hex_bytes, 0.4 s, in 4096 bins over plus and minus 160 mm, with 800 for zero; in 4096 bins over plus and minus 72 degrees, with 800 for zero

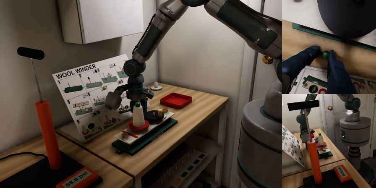R -47 505 951, -3 100 -3, -66 -4 -75, 32. Base. Camera 517, -2 37 93, 100 6 0

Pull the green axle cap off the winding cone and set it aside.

7FE83673E800800800A48800800800
